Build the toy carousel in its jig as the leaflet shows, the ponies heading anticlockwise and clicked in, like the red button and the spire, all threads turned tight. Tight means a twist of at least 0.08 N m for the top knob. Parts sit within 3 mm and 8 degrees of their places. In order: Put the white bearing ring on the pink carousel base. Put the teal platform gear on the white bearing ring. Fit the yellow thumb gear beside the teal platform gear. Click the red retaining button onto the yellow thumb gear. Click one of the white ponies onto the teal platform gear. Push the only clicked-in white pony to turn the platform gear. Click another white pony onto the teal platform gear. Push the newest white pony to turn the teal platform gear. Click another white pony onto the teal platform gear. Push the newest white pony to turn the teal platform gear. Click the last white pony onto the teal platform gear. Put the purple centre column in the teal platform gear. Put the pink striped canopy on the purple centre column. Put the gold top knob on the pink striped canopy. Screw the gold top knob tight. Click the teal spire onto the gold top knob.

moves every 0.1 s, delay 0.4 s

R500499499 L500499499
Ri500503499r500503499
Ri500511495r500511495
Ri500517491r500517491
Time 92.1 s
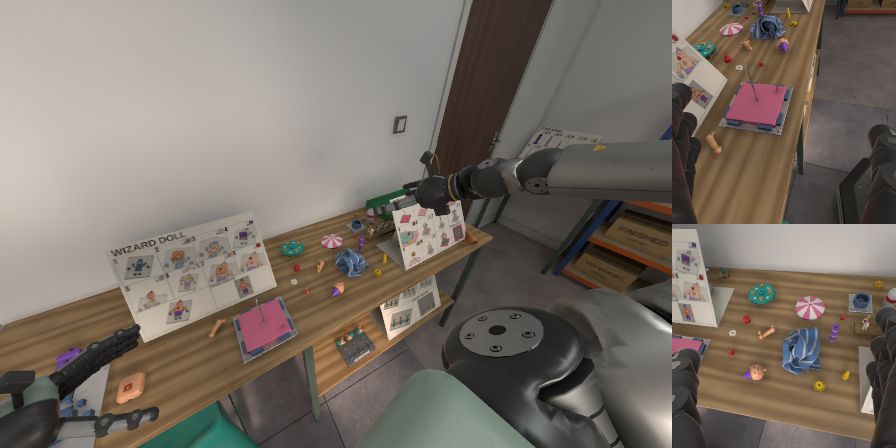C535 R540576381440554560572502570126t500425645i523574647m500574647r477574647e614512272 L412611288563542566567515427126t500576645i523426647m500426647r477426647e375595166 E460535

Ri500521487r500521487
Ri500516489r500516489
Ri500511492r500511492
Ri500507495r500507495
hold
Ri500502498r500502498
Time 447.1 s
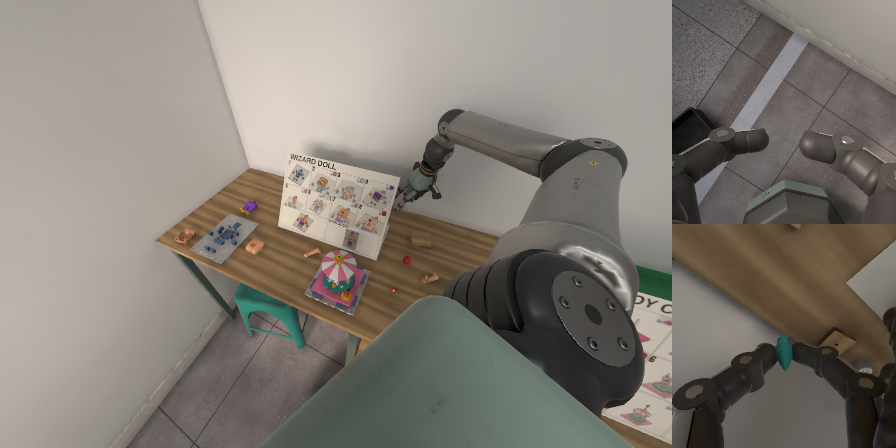C546 R574635407498597524409508458008t500486644i523578645m500512646r477584643e606554324 L347652176455589498495500600020t500520629i523397629m500482630r477397629e413566114 E462546

R468490460497491500500e506494493
R462491464497492501500e502488499
R460492466496493501500e498487505
R458491470497495502500e493486511 Le499498500
R458493473497497502500e491488513
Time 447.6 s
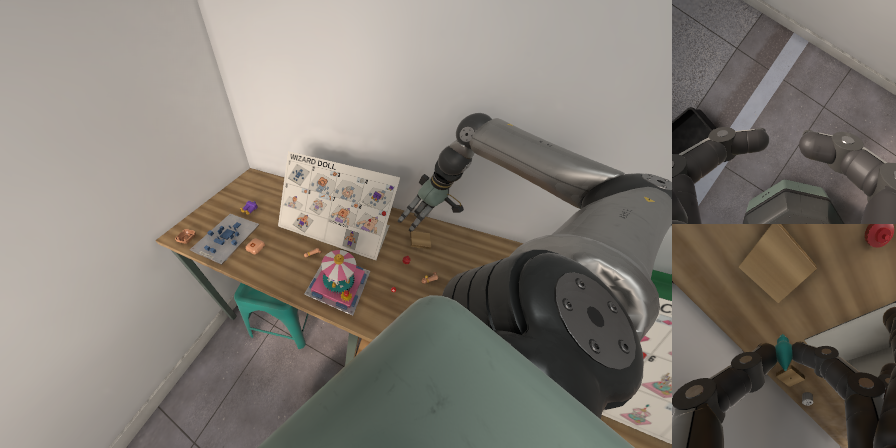C546 R568630383496598522423511437008t500486644i523578645m500512646r477584643e615558312 L347652176455589498495500600020t500520629i523397629m500482630r477397629e413566114 E462546

R468496480497498502500e491492513 Le500502501
R479496489e493495509
R485497492e494496508 Le500501500
R485496493499499501500e493495507
R486498492e493498507
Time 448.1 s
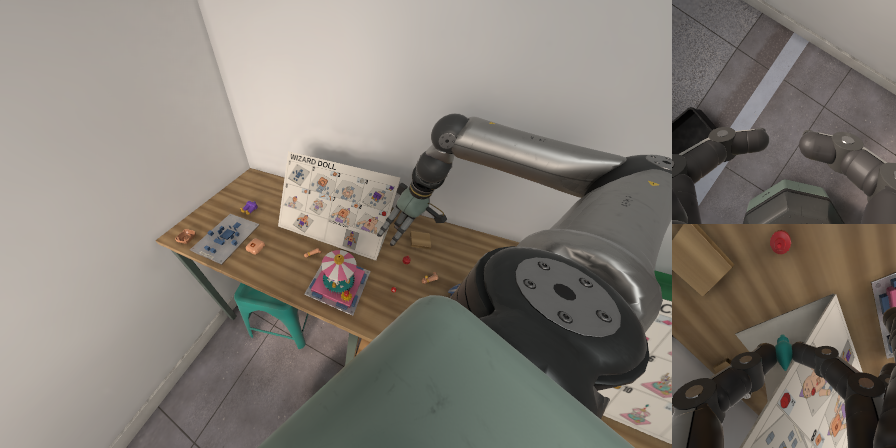C546 R548626368493598517429507430008t500486644i523578645m500512646r477584643e613552316 L347652176455589497495500600020t500520629i523397629m500482630r477397629e413566114 E462546

R486497493499500501500e493497508 Le500501500
R489497494e494498506
R492498495e495498504
R493498496e496497504 Le499498500
R494499496e496498503
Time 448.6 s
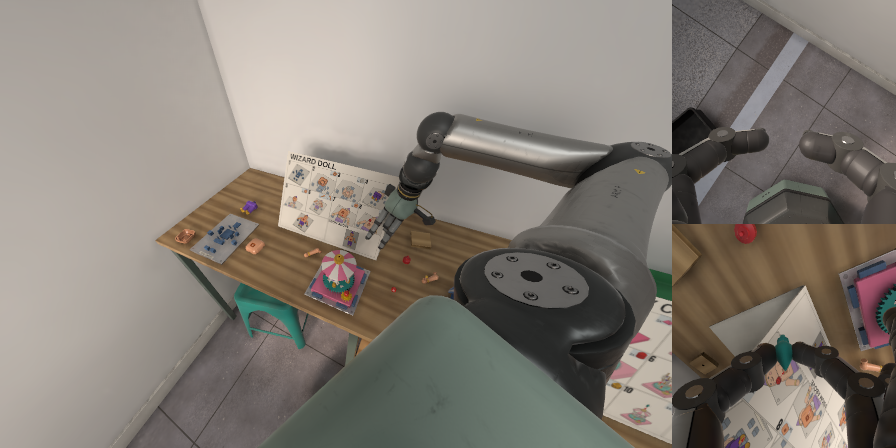C546 R539624364491598515429505429008t500486644i523578645m500512646r477584643e609550321 L347652176455589498495500600020t500520629i523397629m500482630r477397629e413566114 E462546

R494499496e496499504 Le499500500
R494498497e496498503
R494498496e496498504 Le501503500
R494497497499500501500e497492502
R495498497e497486501
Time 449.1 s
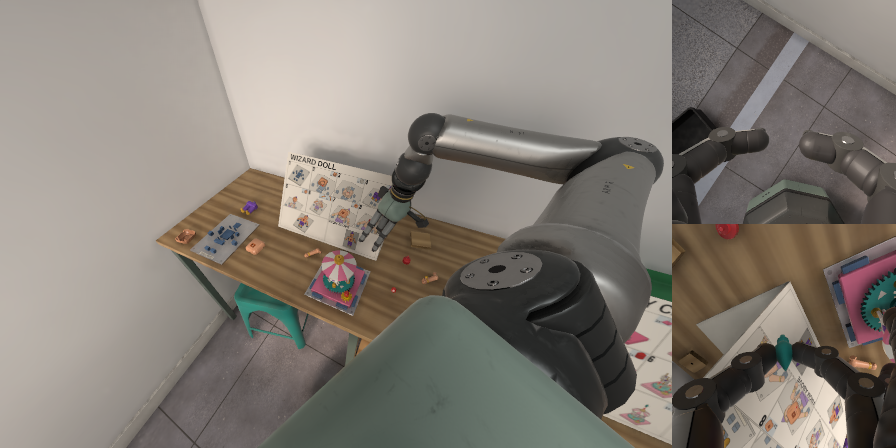C546 R535624362491598515429504429008t500487644i523578645m500512646r477584643e607549323 L347652176455589497495500600020t500520629i523397629m500482630r477397629e413566114 E462546

R494498497e494482503
R492499496e494483504
R492498496e495484503
R493498496e493485503
R493498496e495484502
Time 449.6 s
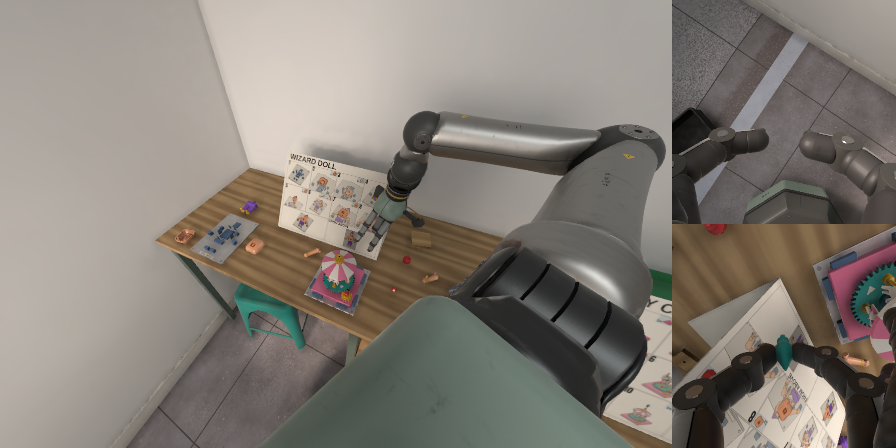C546 R532623361490599514429503429008t500487644i523578645m500512646r477584643e605544325 L347651176455589498495500600020t500520629i523397629m500482630r477397629e413566114 E462546

R482496492499500501500e483470507
R466494485498500502500e467456513
R455493480498499502500e458458516
R452492478497499502500
R453493479497500502500
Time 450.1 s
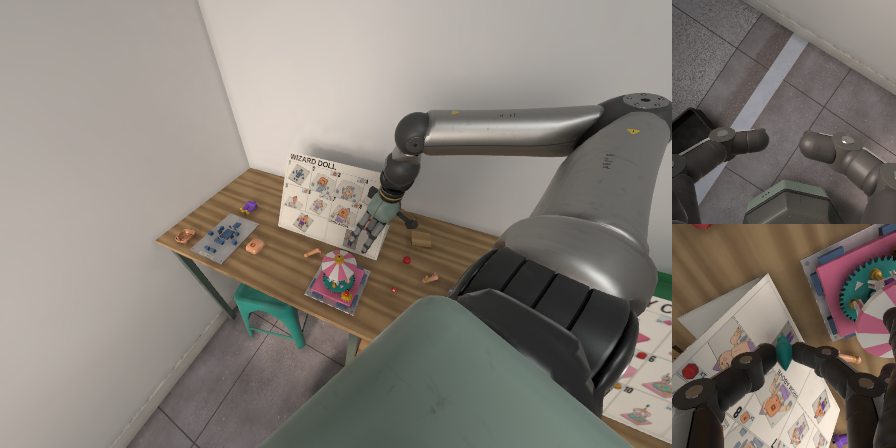C546 R525622358490599513429502429008t500487644i523578645m500512646r477584643e599532327 L347652176455589498495500600020t500520629i523397629m500482630r477397629e413566114 E462546

R456493480498500503500
R467499484
R483507491499500502500
R494508497499500501500
hold
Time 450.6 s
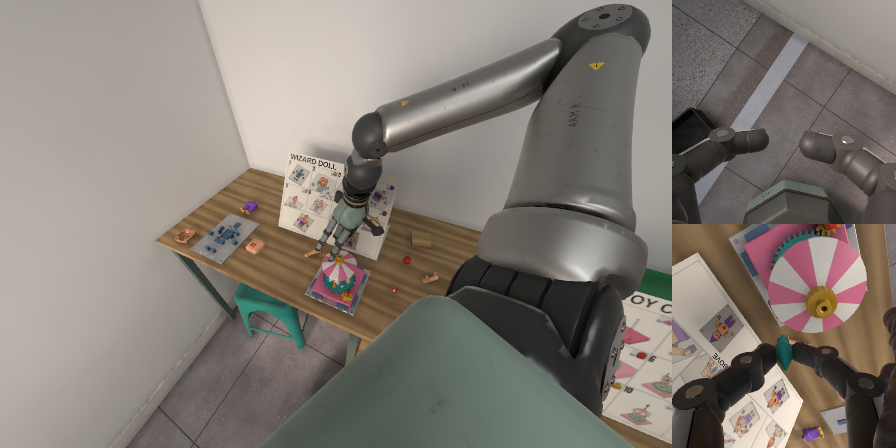C546 R500619347487599509430498429008t500487644i523578645m500512646r477584643e575513335 L347652176455589497495500600020t500520629i523397629m500482630r477397629e414566114 E462546

hold
hold
hold
hold
hold
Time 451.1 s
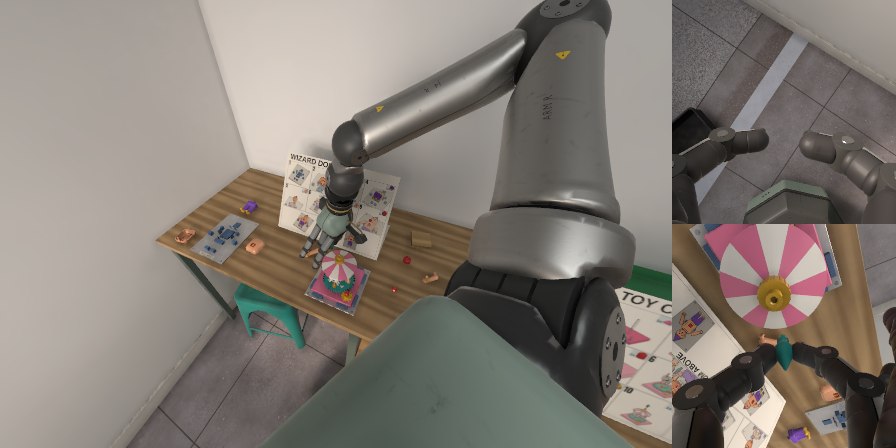C546 R495622345486599508430496429008t500487644i523578645m500512646r477584643e569512337 L347652176455589498495500600020t500520629i523397629m500482630r477397629e413566114 E462546

R502500500
hold
R502500500
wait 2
R508500493
R514501488499500500500
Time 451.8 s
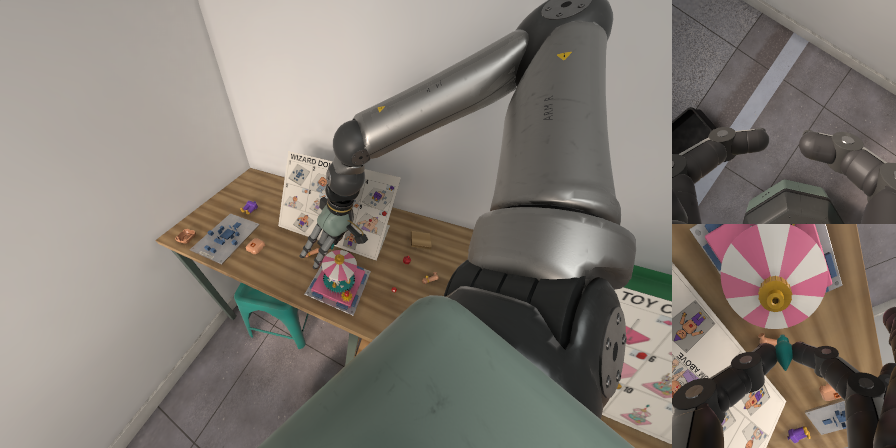C546 R495622345486599508430496429008t500487644i523578645m500512646r477584643e569512337 L347652176455589498495500600020t500520629i523397629m500482630r477397629e413566114 E462546

R514503489
R510506493
R505504496
hold
hold
hold
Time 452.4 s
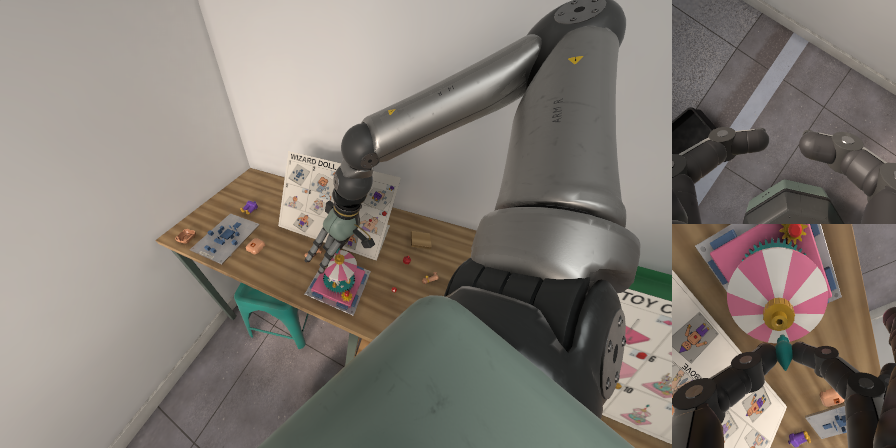C546 R500623341486599507430495429008t500487644i523578645m500512646r477584643e574514336 L347652176455589498495500600020t500520629i523397629m500482630r477397629e413566114 E462546

R501503500
R502506500
R502505500
hold
hold
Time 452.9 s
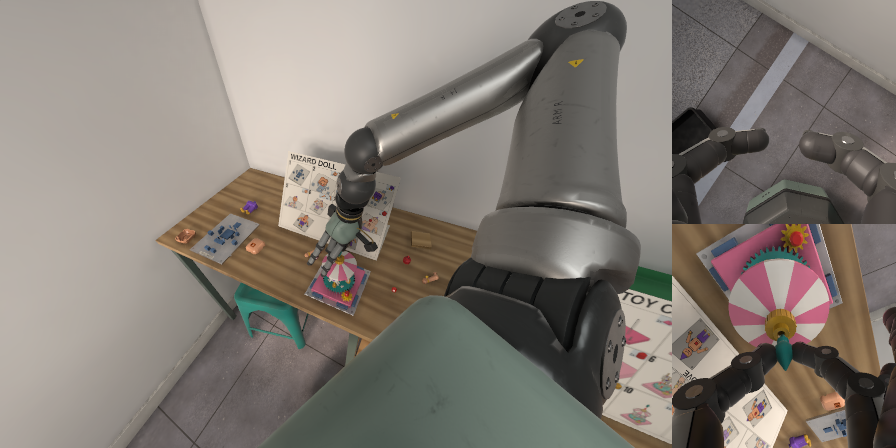C546 R500624340486599507430495429008t500487644i523578645m500512646r477584643e574515336 L347652176455589498495500600020t500520629i523397629m500482630r477397629e413566114 E462546

hold
R501503500
R501508500
R501510499
R502512499
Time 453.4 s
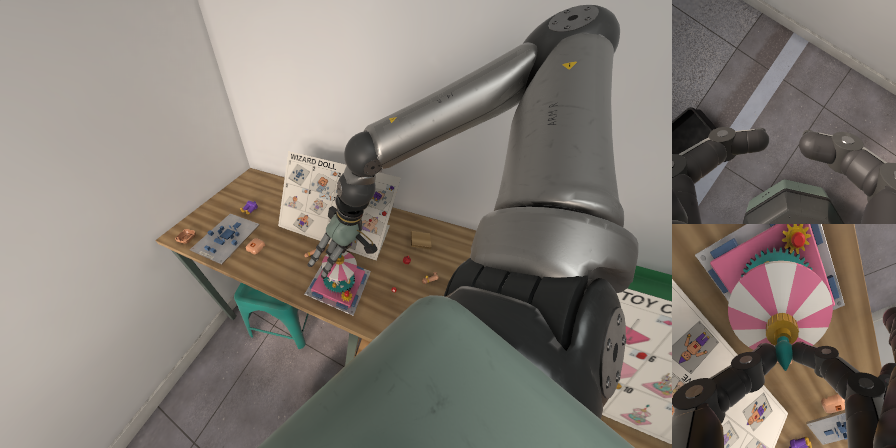C546 R501626340486599507430495429008t500487644i523578645m500512646r477584643e574515337 L347652176455589498495500600020t500520629i523397629m500482630r477397629e413566114 E462546

R501512500
R502511499
R502507499
R502502500
R501499500
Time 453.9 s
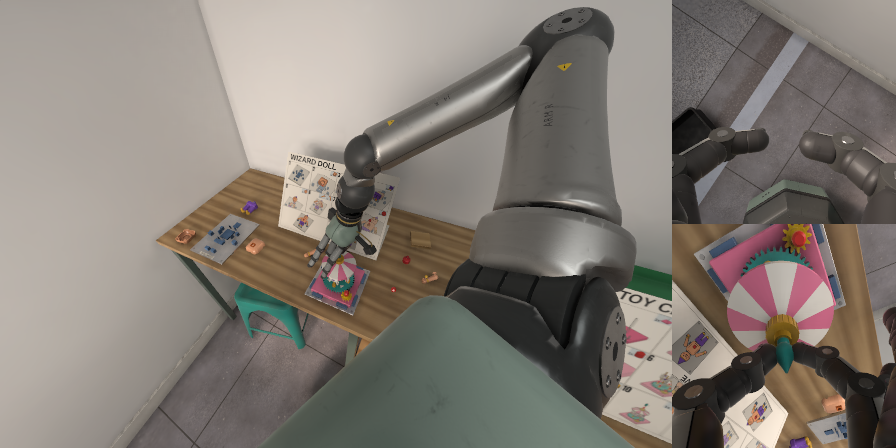C546 R500627341486599508430496429007t500487643i523578645m500512645r477584643e573516338 L347652176455589498495500600020t500520629i523397629m500482630r477397629e413566115 E462546

R501496500
hold
R501497499
hold
hold
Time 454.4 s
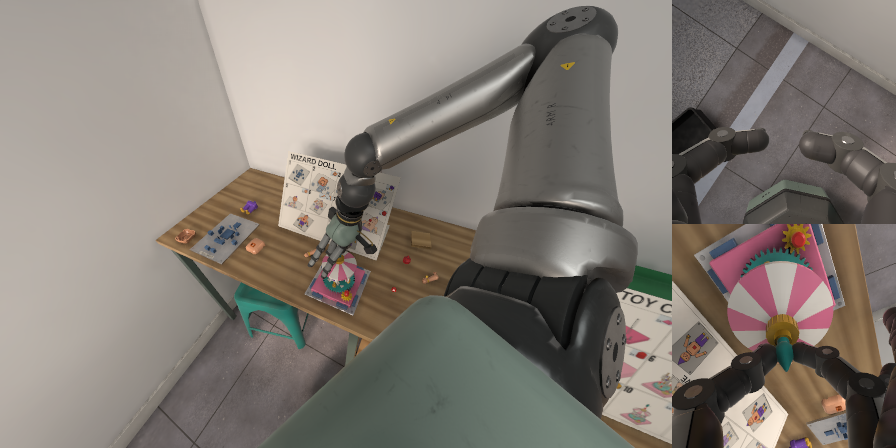C546 R501626341486599507430495429008t500487644i523578645m500512646r477584643e573515337 L347652176455589498495500600020t500520629i523397629m500482630r477397629e413566114 E462546

hold
R501500499
R501502499
hold
R501500500
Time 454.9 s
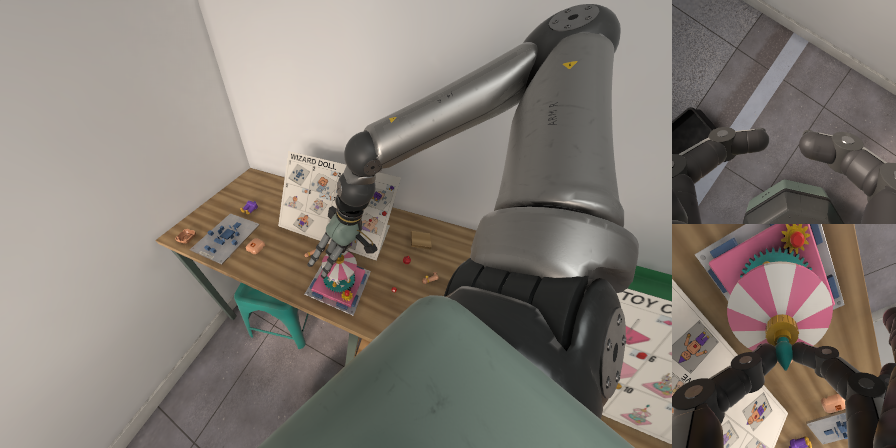C546 R501626340486599507430495429008t500487644i523578645m500512646r477584643e574515337 L347652176455589498495500600020t500520629i523397629m500482630r477397629e413566114 E462546

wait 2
Rt500513494m500479490r500502499
Rt500501500m500499500r500501500
Rt500499500m500501500
hold
Rt500499500r500499500
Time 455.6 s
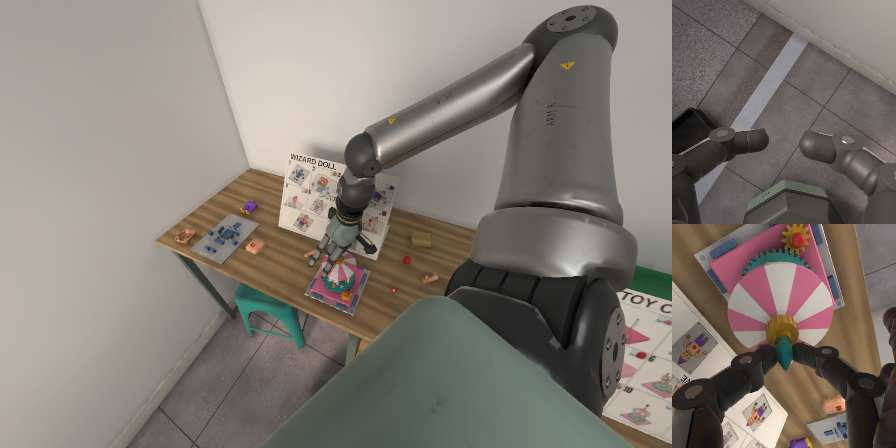C546 R500626341486599507430495429008t500486644i523578645m500512646r477584643e573515337 L347652176455589498495500600020t500520629i523397629m500482630r477397629e413566114 E462546

Rt500499500i500502499m500501500r500501500
Rt500495500i500506497m500505500r500503498
Rt500491500i500514492m500508500r500511493
Ri500516491m500506500r500512492
Rt500496500i500515490r500513490
Ri500511492
Ri500507494r500504497
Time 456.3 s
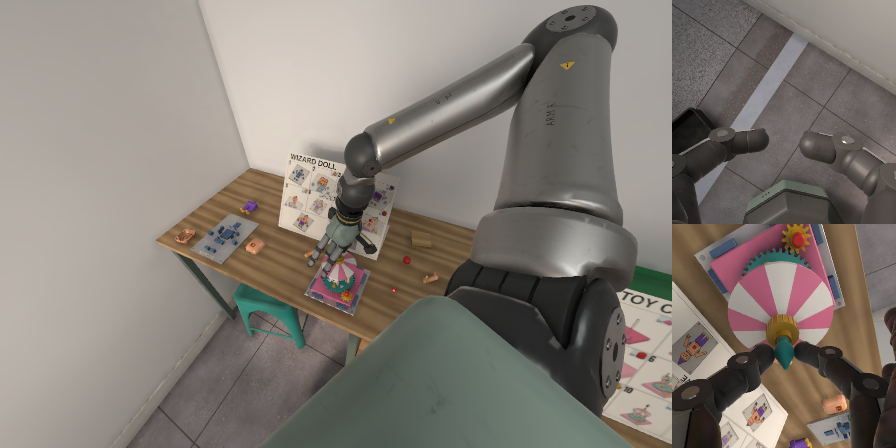C546 R500626341486599507430495429017t500482644i523582643m500517646r477586642e573515337 L347652176455589498495500600020t500520629i523397629m500482630r477397629e413566114 E462546

Rt500500501r500504496
Ri500502498r500504496
Ri500503497
R501495500
R501487500i500504496
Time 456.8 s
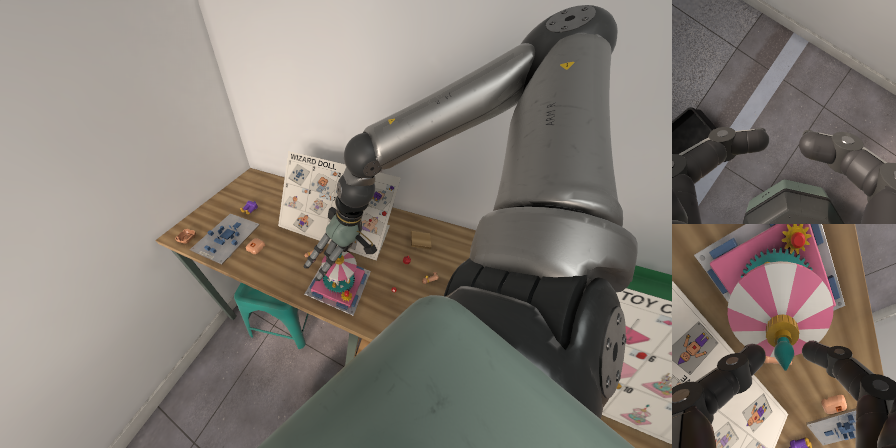C546 R501626341486599507430495429028t500477644i523601631m500522646r477599633e573515337 L347652176455589498495500600020t500520629i523397629m500482630r477397629e413566114 E462546

R502478499
R502471499i500503498e512493490
R511473502502498500500
R525482506504496498500
R537492509506494497500
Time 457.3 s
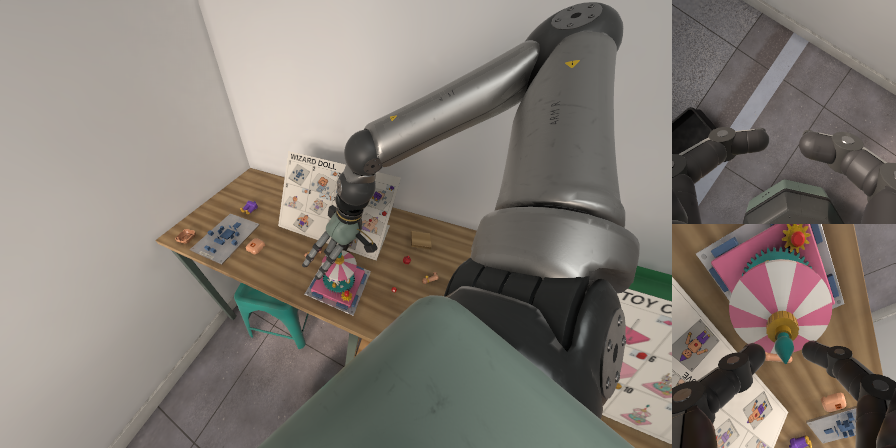C546 R501623340486599507430495429028t500476645i523600632m500522646r477602629e575513335 L347652176455589498495500600020t500520629i523397629m500482630r477397629e413566114 E462546

R543502510508493497500
R542507509507494496500
R535507507506495496500e527522488
R530506506506495497500e523517485
R528505506505495497500e521511483
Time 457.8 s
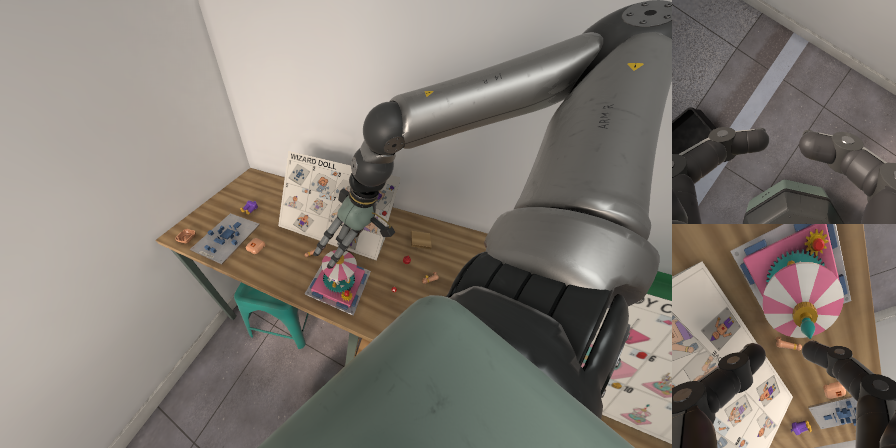C546 R513613344488598513435502424028t500476645i523602629m500522646r477602629e593520328 L347652176455589498495500600020t500520629i523397629m500482630r477397629e414566114 E462546

R529506505505495497500e516494478
R531506506506496496500e511475474
R534506506506496496500e512476471
R539507508506494496500e514480467
R544508509507493496500
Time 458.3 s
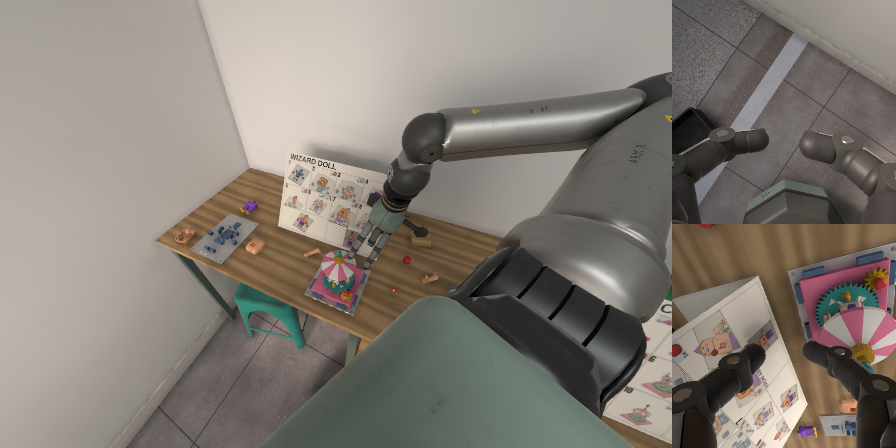C546 R530617348491597522444514418028t500476645i523602629m500522646r477602629e606527318 L347652176455589498495500600020t500520629i523397629m500482630r477397629e413566114 E462546

R545509509507493495500
R544509509507493495500
R542508509507494495500
R537507507506495495500
R527505505505496496500
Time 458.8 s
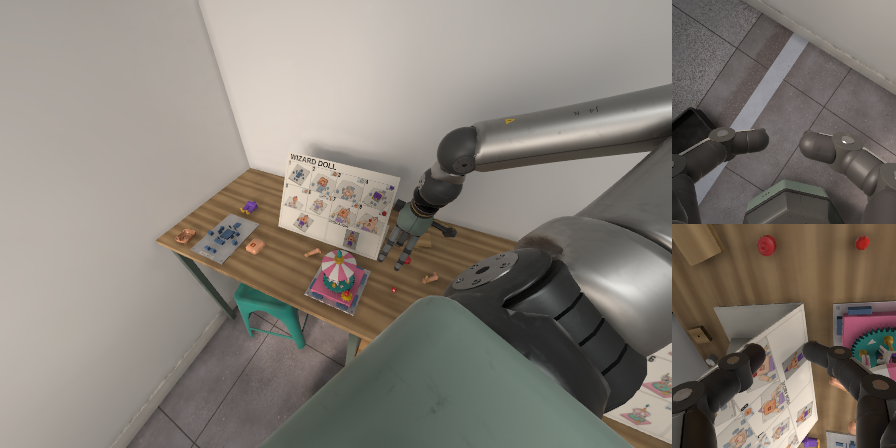C546 R550621353495594534454528415028t500476645i523602629m500522646r477602629e612516300 L347652176455589498495500600020t500520629i523397629m500482630r477397629e413566114 E462546

R516503503503497498500
R508501501
hold
hold
hold
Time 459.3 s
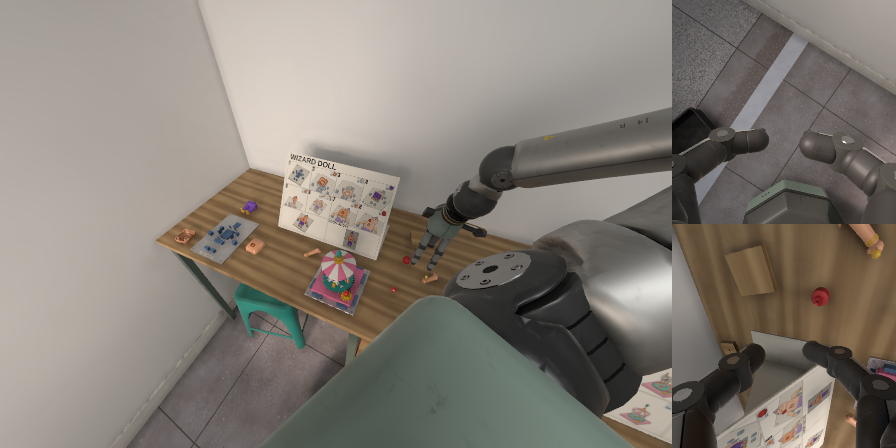C546 R569625358499590543466541415028t500476645i523602629m500522646r477602629e615512290 L347652176455589498495500600020t500520629i523397629m500482630r477397629e413566114 E462546

R500500500
R499500500
R499500500
hold
R500500500
hold
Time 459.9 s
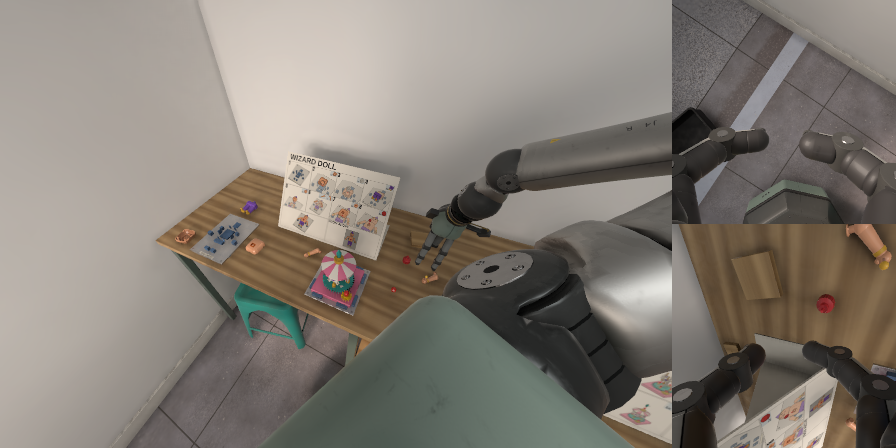C546 R570625358499590544466541415028t500476645i523602629m500522646r477602629e615512289 L347652176455589498495500600020t500520629i523397629m500482630r477397629e413566114 E462546

hold
hold
hold
hold
hold
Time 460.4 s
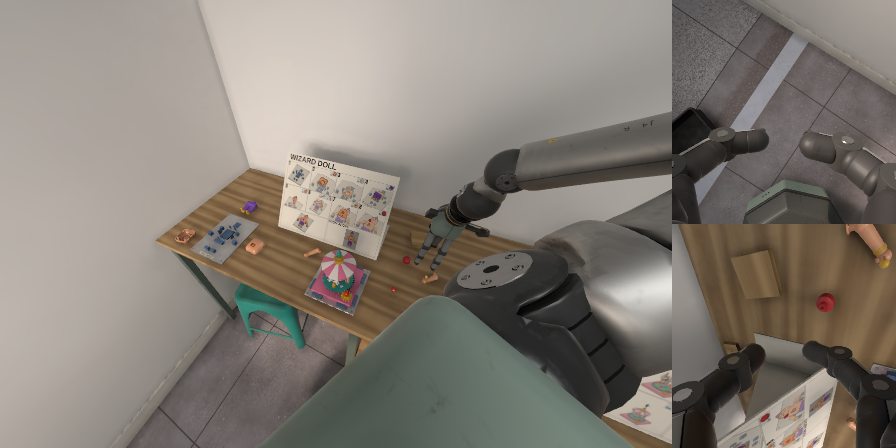C546 R570625358499590544466541415028t500476645i523602629m500522646r477602629e615512290 L347652176455589498495500600020t500520629i523397629m500482630r477397629e413566114 E462546

hold
hold
hold
hold
hold
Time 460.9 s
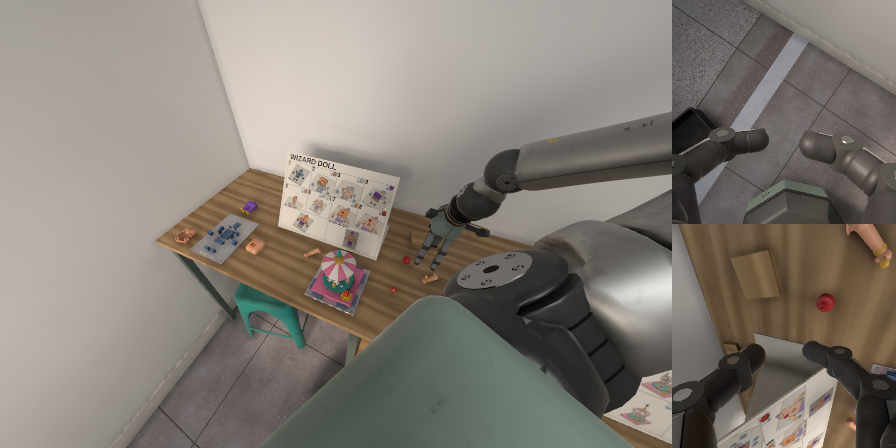C546 R570625358499590544466541415028t500476645i523602629m500522646r477602629e615512290 L347652176455589498495500600020t500520629i523397629m500482630r477397629e413566114 E462546

done
